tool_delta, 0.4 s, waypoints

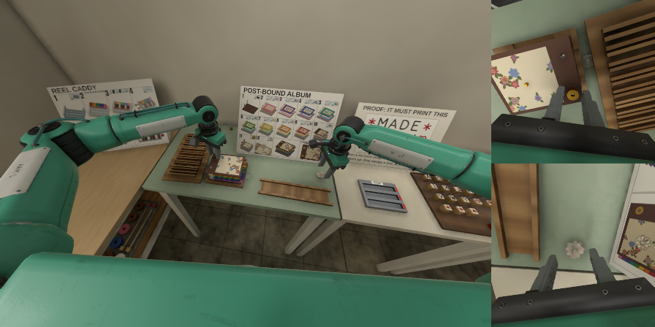R 326 540 413, 0 100 1, -9 -1 100, 52. L -131 505 471, 0 100 0, -84 0 55, 28. Camera 1392, 0 77 64, 100 0 0

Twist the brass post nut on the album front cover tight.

L500500500500500399500
